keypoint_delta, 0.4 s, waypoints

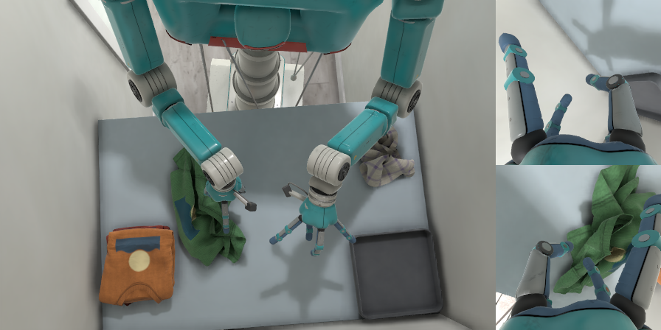R -60 1050 60, -3 98 -20, -100 -4 -6, 25, tips 0 -19 123, 96 0 108, 0 19 123, -95 0 110. L 148 946 -60, -8 62 -78, -9 78 62, 34, tips 0 24 123, 92 0 112, 0 -24 123, -96 0 109. Base. Camera 1932, 0 99 13, 100 0 0

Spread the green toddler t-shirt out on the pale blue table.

R500554479490503514504506547t500499500i500500500m500501500r498500499 L500500500500503503501496497t500500500i504500496m500500500r500500500
